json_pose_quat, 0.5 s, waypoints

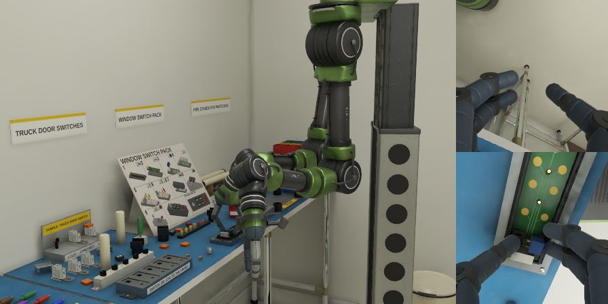R 408 87 34, 1 -8 -100, -100 -8 0, 25, tips 0 -22 146, 12 20 147, -12 21 147. L 271 521 73, 0 0 -100, -22 98 0, 29, tips 0 24 145, 12 -23 146, -12 -23 146. Base. Camera 125 1670 545, 17 -97 -16, -98 -17 -1
{"right": {"position": [0.408, 0.087, 0.034], "rotation": [0.026, 0.733, -0.680, 0.028], "gripper": 0.025, "thumb": [0.000, -0.022, 0.146], "index": [0.012, 0.020, 0.147], "middle": [-0.012, 0.021, 0.147]}, "left": {"position": [0.271, 0.521, 0.073], "rotation": [0.001, -0.112, 0.994, -0.001], "gripper": 0.029, "thumb": [0.000, 0.024, 0.145], "index": [0.012, -0.023, 0.146], "middle": [-0.012, -0.023, 0.146]}, "base": [0.000, 0.000, 0.000]}

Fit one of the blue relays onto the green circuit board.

{"right": {"gripper": 0.008, "thumb": [0.000, -0.013, 0.146], "index": [0.012, 0.012, 0.147], "middle": [-0.012, 0.011, 0.147]}}
